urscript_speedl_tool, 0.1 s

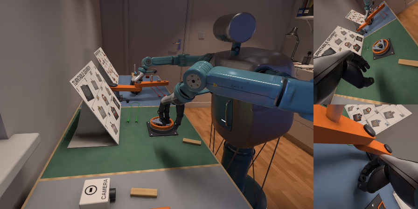R -124 417 1224, 0 100 -1, -72 -1 -70, 30, tips 15 24 124, 23 69 125, 7 70 125. L 63 307 567, 0 100 0, 64 0 -77, 29, tips 15 -25 124, 24 -69 125, 6 -68 125. Base. Camera 440, 2 38 92, 100 -5 0

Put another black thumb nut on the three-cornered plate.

speedl(in_tool([0.000, 0.000, 0.000, 0.00, 0.00, 0.00]), a=5) # right
rq_move(180) # right
set_thumb([-0.001, 0.022, 0.000]) # right
set_index([0.000, -0.020, 0.000]) # right
set_middle([0.000, -0.027, -0.003]) # right
speedl(in_tool([0.000, 0.000, 0.000, 0.00, 0.00, 0.00]), a=5) # left
rq_move(179) # left
set_thumb([0.000, 0.000, 0.000]) # left
set_index([0.000, 0.000, 0.000]) # left
set_middle([0.000, 0.000, 0.000]) # left
set_base([0.000, 0.000, 0.00])
